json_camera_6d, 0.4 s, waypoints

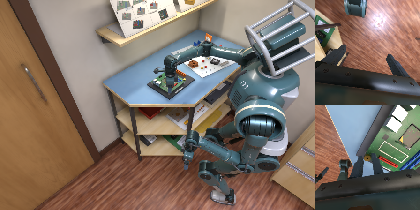R 76 -97 1239, 2 68 73, 2 -73 68, 24. L 174 305 1117, 2 68 73, -31 70 -65, 110. Base. Camera 1697, -2 -68 -73
{"right": {"position": [0.076, -0.097, 1.239], "rotation": [-1.000, 0.002, 0.025, 0.016, -0.735, 0.678], "gripper": 0.024}, "left": {"position": [0.174, 0.305, 1.117], "rotation": [0.951, 0.214, -0.222, -0.308, 0.698, -0.646], "gripper": 0.110}, "base": [0.000, 0.000, 0.000]}

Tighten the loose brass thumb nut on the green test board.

{"right": {"position": [0.076, -0.097, 1.238], "rotation": [-0.575, 0.605, -0.550, -0.818, -0.411, 0.403], "gripper": 0.024}, "left": {"position": [0.174, 0.305, 1.117], "rotation": [0.951, 0.214, -0.222, -0.308, 0.698, -0.646], "gripper": 0.110}, "base": [0.000, 0.000, 0.000]}
